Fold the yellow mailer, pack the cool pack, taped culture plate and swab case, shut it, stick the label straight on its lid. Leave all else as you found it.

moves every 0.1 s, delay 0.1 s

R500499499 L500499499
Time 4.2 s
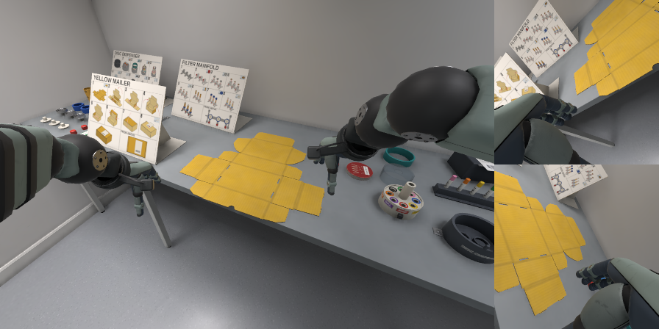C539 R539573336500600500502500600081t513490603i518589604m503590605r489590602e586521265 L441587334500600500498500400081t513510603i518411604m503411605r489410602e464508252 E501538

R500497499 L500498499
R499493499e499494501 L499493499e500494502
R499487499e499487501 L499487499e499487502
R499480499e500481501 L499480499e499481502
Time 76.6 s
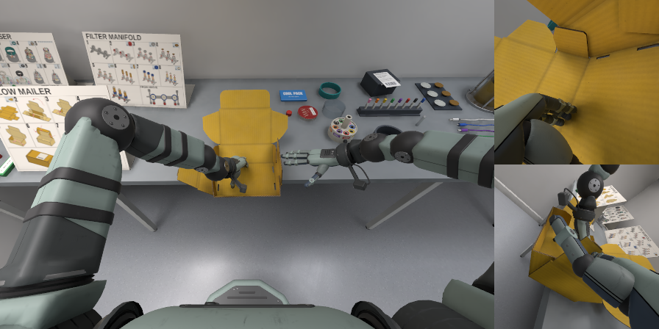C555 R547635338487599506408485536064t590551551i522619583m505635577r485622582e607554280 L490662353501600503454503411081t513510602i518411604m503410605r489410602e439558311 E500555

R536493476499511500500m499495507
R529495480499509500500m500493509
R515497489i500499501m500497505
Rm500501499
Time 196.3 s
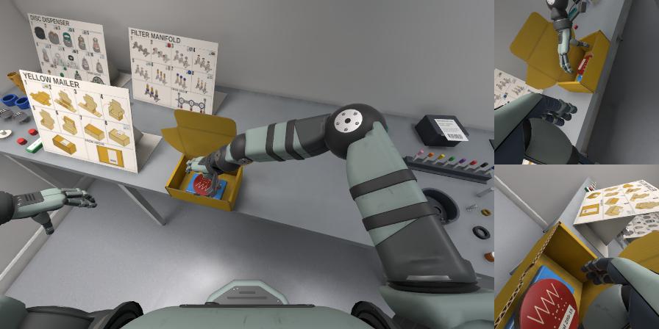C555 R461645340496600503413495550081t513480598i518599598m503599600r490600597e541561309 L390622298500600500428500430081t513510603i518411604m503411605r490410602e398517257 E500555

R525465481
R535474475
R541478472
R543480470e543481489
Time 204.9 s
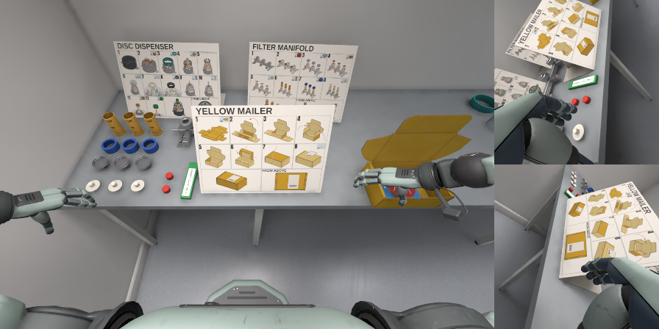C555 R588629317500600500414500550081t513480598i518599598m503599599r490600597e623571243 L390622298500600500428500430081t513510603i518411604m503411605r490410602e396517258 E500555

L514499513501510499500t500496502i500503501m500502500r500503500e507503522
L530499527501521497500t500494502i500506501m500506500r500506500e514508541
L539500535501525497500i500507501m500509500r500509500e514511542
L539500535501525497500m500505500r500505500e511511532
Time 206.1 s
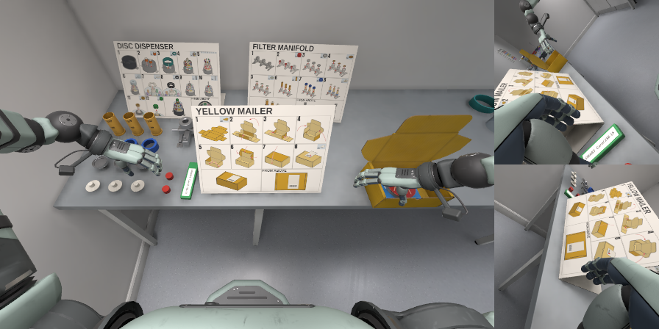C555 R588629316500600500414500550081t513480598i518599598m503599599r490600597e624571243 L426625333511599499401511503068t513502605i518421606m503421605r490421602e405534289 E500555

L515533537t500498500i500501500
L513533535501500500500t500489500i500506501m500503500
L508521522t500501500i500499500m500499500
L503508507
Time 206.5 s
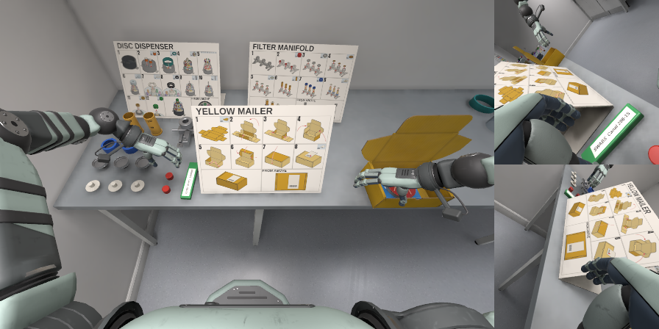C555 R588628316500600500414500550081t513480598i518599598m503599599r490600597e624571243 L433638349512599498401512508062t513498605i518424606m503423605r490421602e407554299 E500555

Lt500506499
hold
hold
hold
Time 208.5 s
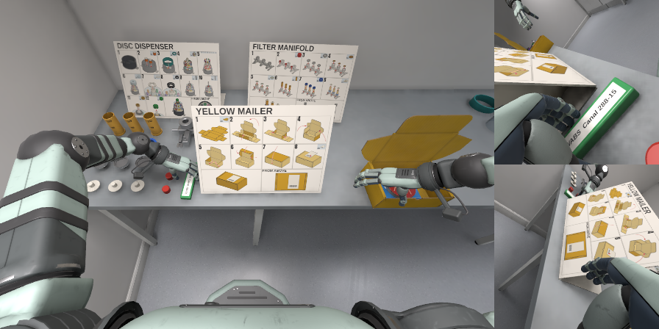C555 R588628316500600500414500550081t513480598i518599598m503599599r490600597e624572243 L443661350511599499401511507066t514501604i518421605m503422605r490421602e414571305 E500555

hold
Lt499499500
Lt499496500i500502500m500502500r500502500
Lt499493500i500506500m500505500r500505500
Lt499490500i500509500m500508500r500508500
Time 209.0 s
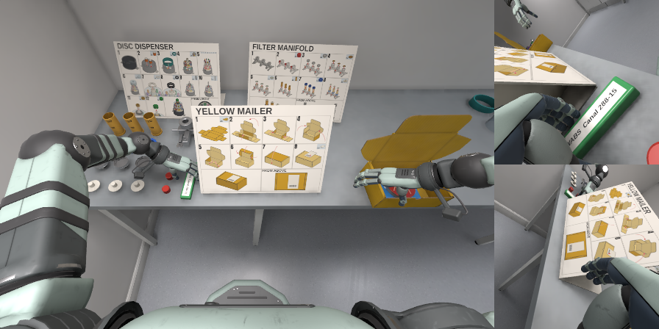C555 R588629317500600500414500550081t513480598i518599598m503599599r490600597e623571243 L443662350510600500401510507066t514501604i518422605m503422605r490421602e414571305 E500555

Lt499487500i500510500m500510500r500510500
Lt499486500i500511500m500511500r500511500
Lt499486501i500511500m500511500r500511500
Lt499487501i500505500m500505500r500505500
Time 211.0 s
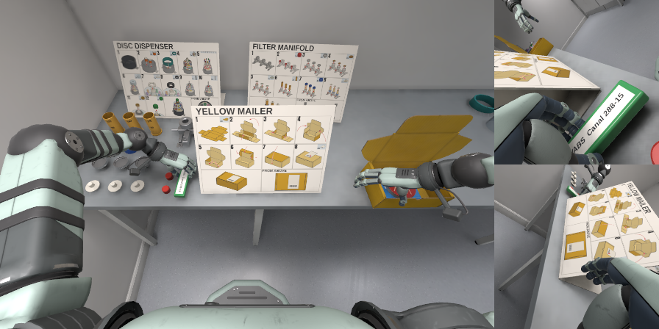C555 R588628316500600500414500550081t513480598i518599598m503599599r490600597e624571242 L441656349510600499401510509031t513486604i517442605m504442605r489442602e414566304 E500555

L482463482
L484461474500500501500
L488462466500500501500
L493467458500500500500
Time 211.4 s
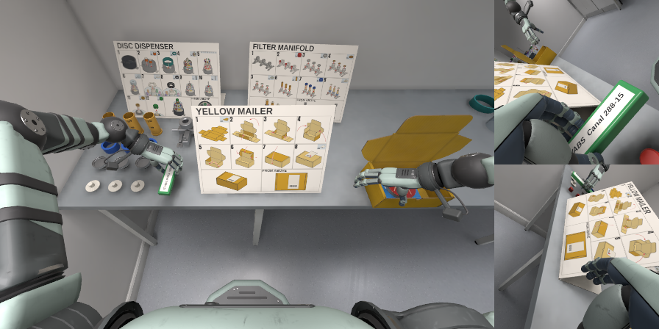C555 R588628316500600500414500550081t513480598i518599598m503599599r490600597e624571243 L434641343509600499401509510031t513486604i517442605m504442605r489442602e411549300 E500555

L498471453500500498500
L501476451499500497500e502464477
L502479453499500497500
L502487468t500484497r500501500
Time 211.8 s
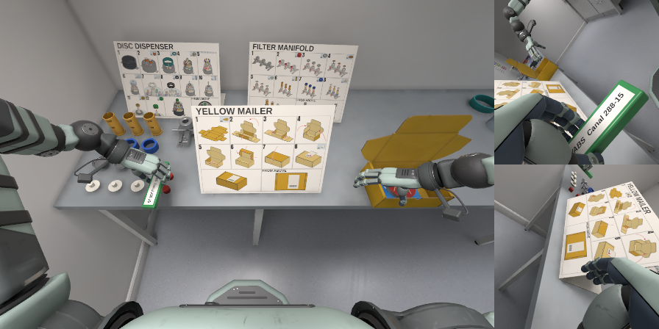C555 R588628316500600500414500550081t513480598i518599598m503599599r490600597e624571243 L433628325510599500401510510031t513486604i517442605m504442605r489442602e413530291 E500555

L501495487
hold
hold
hold
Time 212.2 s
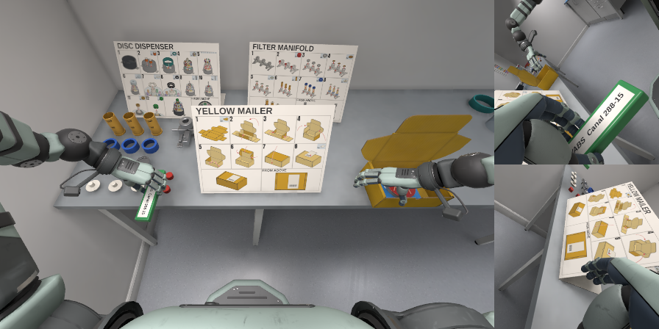C555 R588628317500600500414500550081t513480598i518599598m503599599r490600597e624571243 L434625317512599499401512510031t513486604i517442605m504442605r489442602e413525287 E500555

Lt499485497m500504498r501502499
L499499497
hold
Lt500483497m500505499r500501500
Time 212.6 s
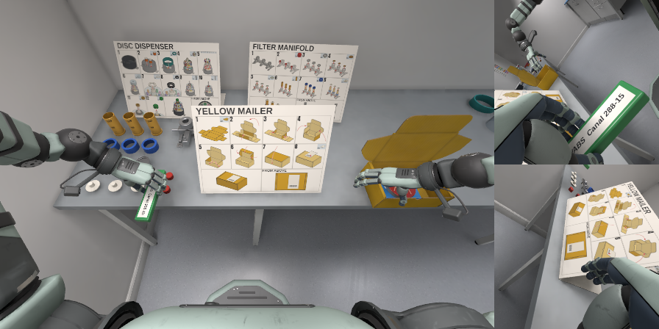C555 R588628316500600500414500550081t513480598i518599598m503599599r490600597e624571243 L434625317512599499401512510031t512486604i517442605m503442605r490442602e413525287 E500555

Lt501482497i500509498
hold
Lt501483497r500502500
Lt501485497m500505498 B500498500
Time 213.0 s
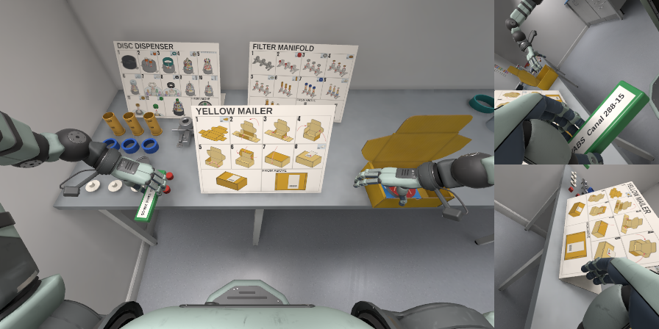C555 R588628316500600500414500550081t513480598i518599598m503599599r490600597e624571243 L434625317512599499401512510031t512486604i518442606m503442605r490441602e414525287 E500555

Lt500486498i500508498 B499494500
Lt500487498 B497487500
Li500507498m500504499 B494480500
L502498498500500500500 B493473501
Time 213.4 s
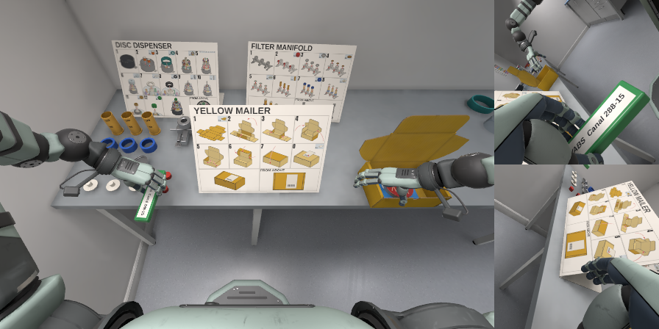C555 R588628316500600500414500550081t513480598i518599598m503599599r490600597e624571243 L434625317512599499401512510031t512486605i518442605m503442605r490442602e414525287 E500555

L503498497t500485497r500502499 B491466501
B490460501
Lt501484497i499508498 B488455501
Lm500505498 B488450501
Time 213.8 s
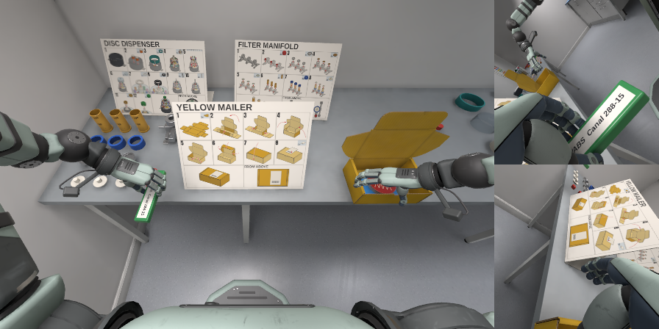C555 R588628316500600500414500550081t513480598i518599598m503599599r490600597e622571243 L434625317512599499401512510031t512486605i518442605m503442605r490442602e412525288 E500555

Li500509498 B486446501
Li500509498 B485442501
B484438501
Lt500483497 B484435501
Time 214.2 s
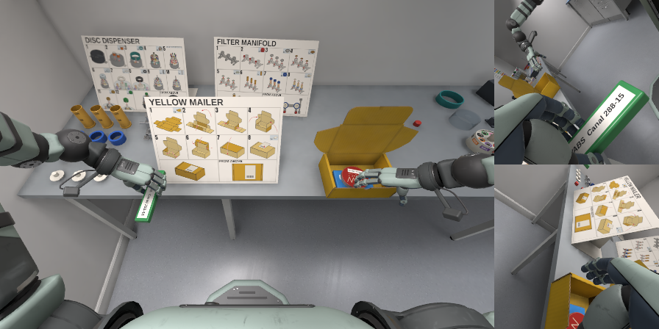C555 R588628316500600500414500550081t513480598i518599598m503599599r490600597e621571243 L434625317512599499401512510031t513486605i518442605m503442605r490442602e411525288 E500555

B483433501
B483431502
Lr500501500 B483430502
B482430501
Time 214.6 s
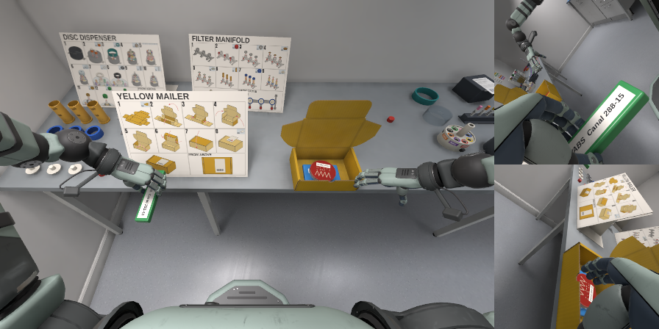C555 R588628316500600500414500550081t513480598i518599598m503599599r490600597e620571244 L434625317512599499401512510031t513486605i518442605m503442605r490442602e410525288 E500555

B482431501
B483434501
B484436501
L498500500t500485497 B485440501
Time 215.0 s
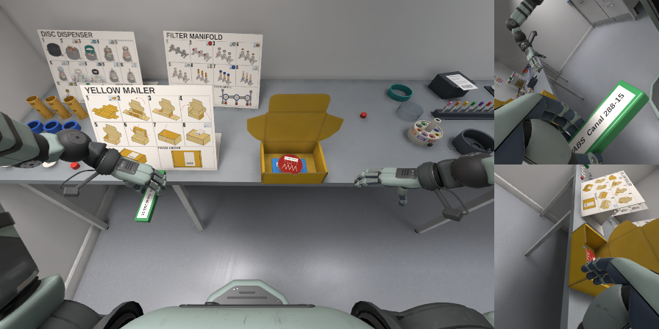C555 R588628317499600500414500550081t513480598i518599598m503599599r490600597e620571244 L433625317512599499401512510031t512486605i518442605m503442605r490441602e410525288 E500555

B486443502
B487447501
B487451501
B489456501
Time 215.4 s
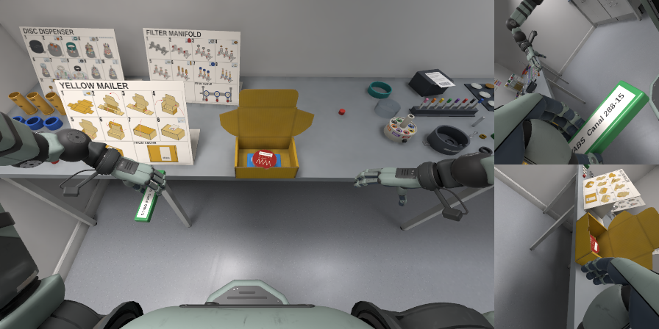C555 R588628317500600500414500550081t513480598i518599598m503599599r490600597e621571244 L433625317512599499401512510031t512486605i518442605m503442605r490441602e410525288 E500555

B490463501
B492469500
B493475500
B496481501
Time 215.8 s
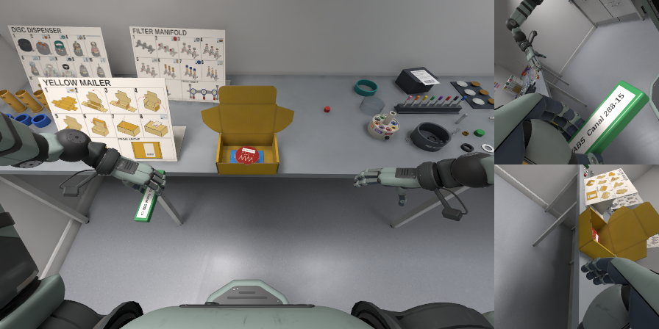C555 R587628317500600500414500550081t513480598i518599598m503599599r490600597e621571244 L433625317512599499401512510031t512486605i518442605m503442605r490441602e411525288 E500555

B497489501
hold
hold
hold
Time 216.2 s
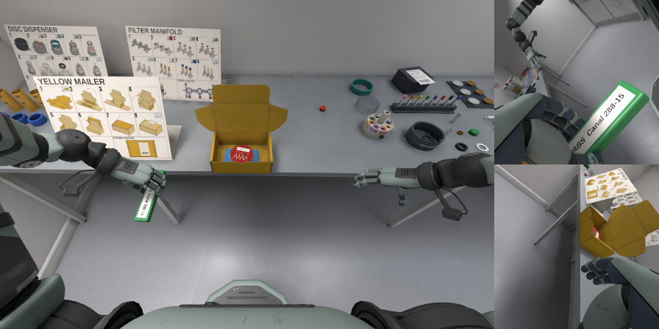C555 R587628317500600500414500550081t513480598i518599598m503599599r490600597e623571243 L433625317512599499401512510031t512486605i518442605m503442605r490441602e413525287 E500555

hold
hold
L503499501500498500500
L512500511500490500500
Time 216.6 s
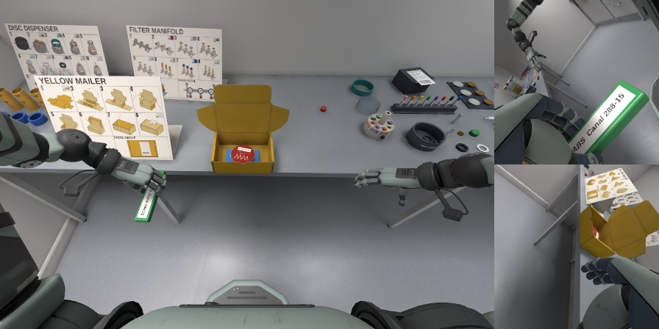C555 R588628316500600500414500550081t513480598i518599598m503599599r490600597e624571243 L434625317512599499401512510031t512486605i518442605m503442605r490441602e413525287 E500555

L522502521500481500500
L529502528500475500500
L531502529500474500500
L531501528501474500500
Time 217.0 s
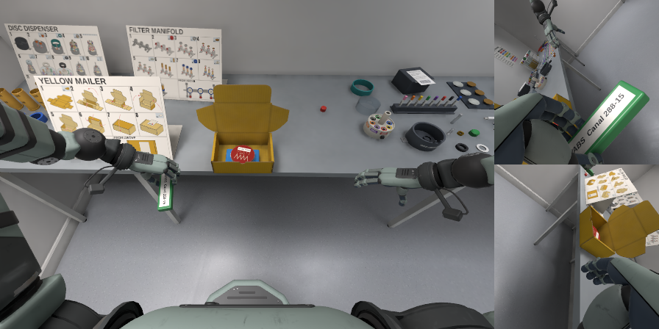C555 R588628316500600500414500550081t513480598i518599598m503599599r490600597e624571243 L443626326512599501402512482031t512486605i518442605m503442605r490441602e415525288 E500555

L531502528501475501500
L530502528500475500500
L530502528500475500500
L530501529501474500500
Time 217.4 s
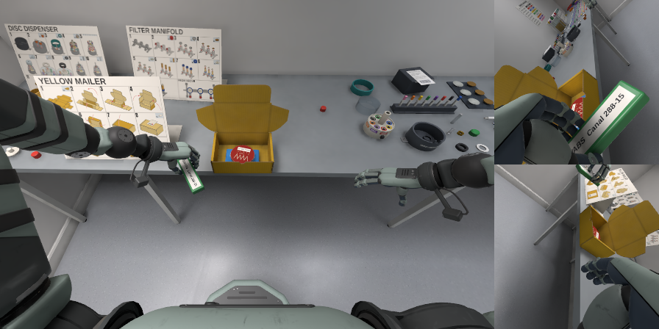C555 R588628316500600500414500550081t513480598i518599598m503599599r490600597e623571243 L456627339510599505415511449031t512486605i518442605m503442605r490441602e422524290 E500555

L530501529501474500500
L530502529500474500500
L530502528500474501500
L530502529500474501500
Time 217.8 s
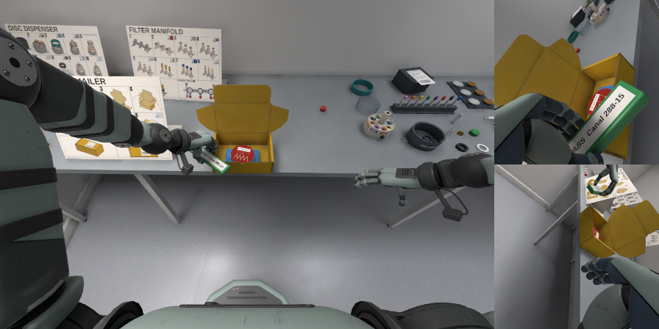C555 R588628316500600500414500550081t513480598i518599598m503599599r490600597e623571243 L469628351507599508439510421031t512486605i518442605m503442605r490441602e436523293 E500555

L530502529501475500500
L531504530501474499500
L532508531501474500500e539523510
L534513533501474500500e528534516
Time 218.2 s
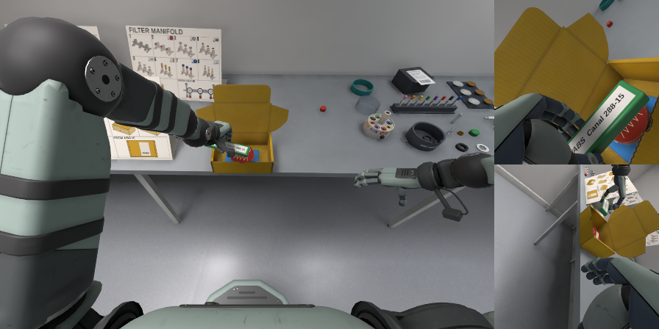C555 R588628316500600500414500550081t513480598i518599598m503599599r490600597e623571243 L482630364503599510471510405031t512486605i518442605m503442605r490441602e454527295 E500555

L532515531501476500500e520542519
L519510519500484500500e514532513
hold
hold
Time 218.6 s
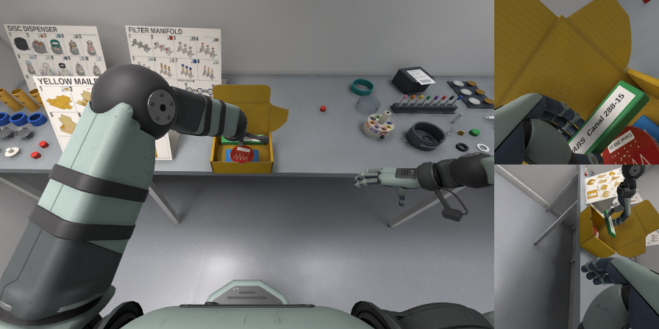C555 R587629316500600500414500550081t513480598i518599598m503599599r490600597e623571242 L492635374500599510498510401031t512486605i518442605m503442605r490441602e463540301 E500555

hold
hold
hold
L499500500
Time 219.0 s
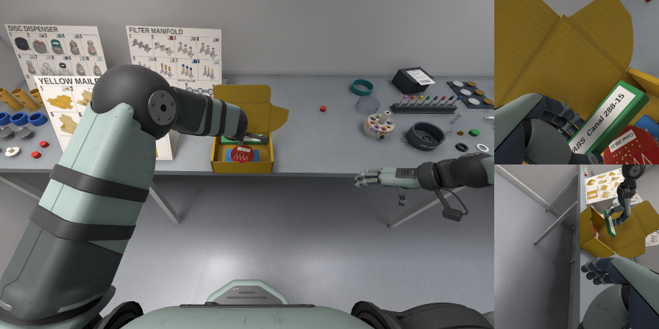C555 R587628316500600500414500550081t513480598i518599598m503599599r490600597e623571243 L492635374500599511498511401031t512486605i518442605m503442605r490441602e463540301 E500555

L498500500
hold
hold
hold
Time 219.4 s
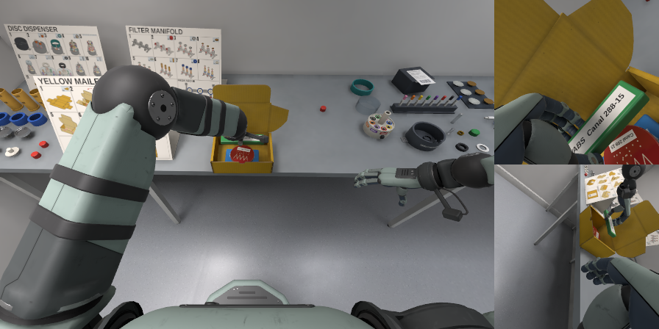C555 R587628316500600500414500550081t513480598i518599598m503599599r490600597e623571243 L492635374500599510498510401031t512486605i518442605m503442605r490441602e463540301 E500555

L499518502e495520510
L498536504e495535515
L497542503
L498532501
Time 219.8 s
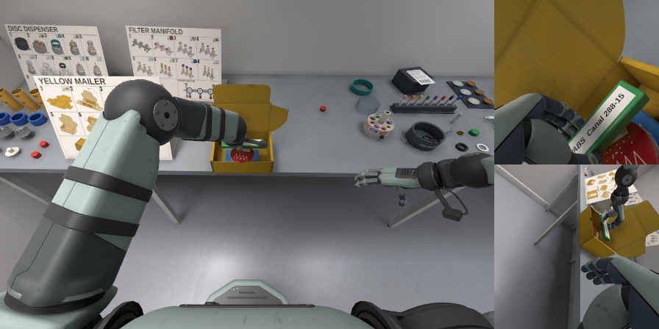C555 R587628316500600500414500550081t513480598i518599598m503599599r490600597e623571243 L492644375500599510498510401031t512486605i518442605m503442605r490441602e462547305 E500555

L500522499
L500516498
L499509499
hold
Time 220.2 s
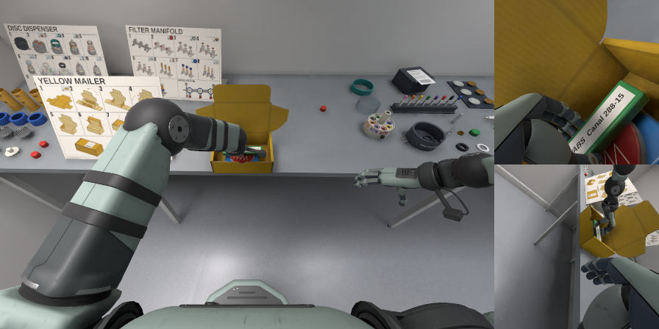C555 R587628316500600500414500550081t513480598i518599598m503599599r490600597e623572243 L492653376500599511498511401031t512486604i518442605m503442605r490441602e463556307 E500555

L498502499t500483497i499510498m501505499r500502499
hold
hold
Lt500487498i500508498m500504499
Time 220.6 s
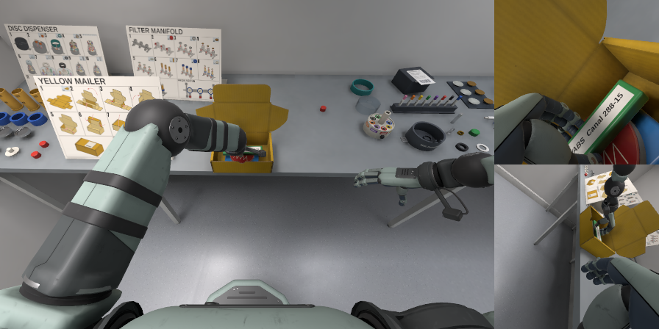C555 R587628316500600500414500550081t513480598i518599598m503599599r490600597e623571243 L492653376500599510498510401031t512486604i517442606m503442605r489441602e463556307 E500555

Lt500496499i500503499m500501499r500501500
Lt500501500i500499500m500499500r500499500
hold
Lt500501500i500499500m500499500r500499500
Li500499500m500499500r500499500
Lt500503500i500497500m500497500r500497500
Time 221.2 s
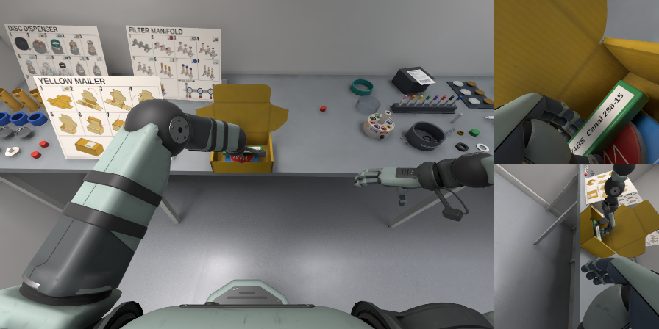C555 R587628316500600500414500550081t513480598i518599598m503599599r490600597e623571243 L492653376500599510498510401035t512487604i517440606m503440605r489440602e463556307 E500555

Lt500507500i500491500m500492500r500492500
Lt501510500i500490500m500490500r500490500
Lt501511500r500492500
Lt501510500
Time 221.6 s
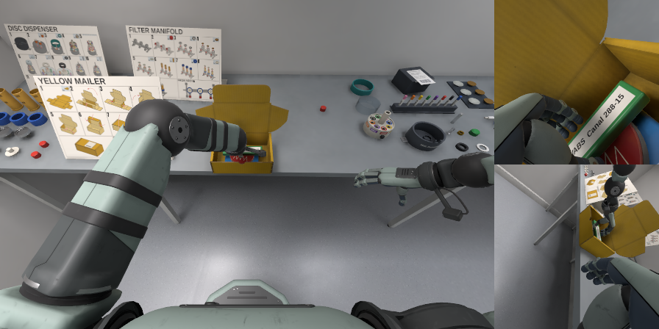C555 R587628316500600500414500550081t513480598i518599598m503599599r490600597e623571243 L492653376500599511498511401047t512491604i517431606m503432605r489432602e463556307 E500555

Lt501508500
hold
hold
hold
Lt501502500
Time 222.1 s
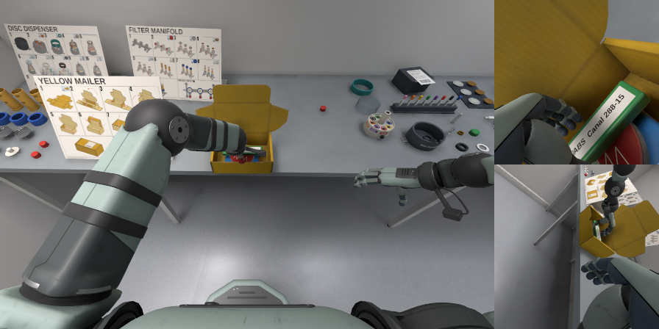C555 R587628316500600500414500550081t513480598i518599598m503599599r490600597e623571243 L492653376500599510498510401057t513499604i517429606m503429605r489429602e463556307 E500555

Lt500500501
R498499500 L499501498t500499501
R487494507500504503500 L499493498t500498501e495496500
R473487516501508506500 L498481498t500497500e490490501
R464482521501510508500 L497467499t500497500
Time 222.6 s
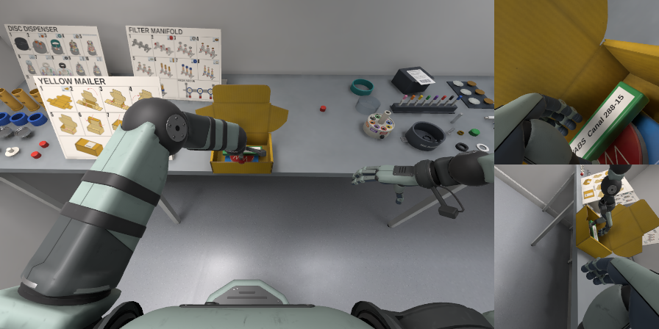C555 R584627319497600500416497553081t513480598i518599598m503599599r490600597e623570243 L492652376500599510498510401056t513498605i517429606m503429605r489429602e462556307 E500555

R461482522501511509500 L495460497t500496500
R461482522501512509500e496482517 L484463494500504499500t500496500
R461482522501512509500e494484520 L470472490500508500500
R461482523501511510500e492481521 L460481487500511500500e465471492
